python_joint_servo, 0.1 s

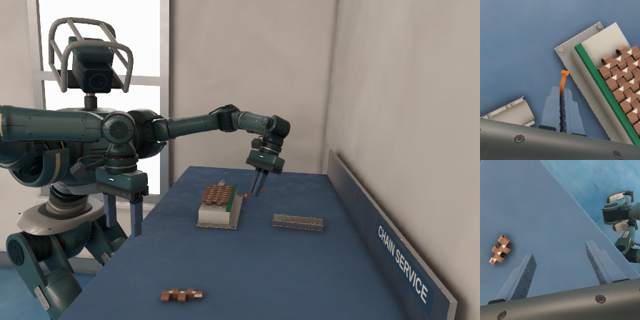R joints 134 57 -125 107 -67 87 141, 425 -289 119, 1 1 -100, -99 15 -1, 70. L joints 104 35 -100 72 -55 86 -76, 531 150 96, -15 -37 -92, -93 37 0, 4. Torso joints 256. Base. Camera 968 -861 446, -42 88 -23, 89 45 5
right.servo_j([2.346, 0.997, -2.175, 1.869, -1.174, 1.514, 2.460])
right.gripper.move(0.070)
left.servo_j([1.819, 0.605, -1.750, 1.253, -0.964, 1.497, -1.331])
left.gripper.move(0.004)
torso.move(0.256)
base.move(0.000, 0.000, 0.000)

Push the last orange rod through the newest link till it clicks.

left.servo_j([1.822, 0.645, -1.714, 1.442, -0.954, 1.544, -1.409])
left.gripper.move(0.000)
